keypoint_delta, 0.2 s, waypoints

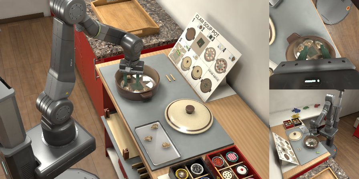R 9 1067 1235, 0 100 1, -99 -1 11, 45. Base. Camera 1179, 2 67 74, 100 -2 0

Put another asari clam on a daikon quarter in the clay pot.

R527499449500501496500501498 B500500500
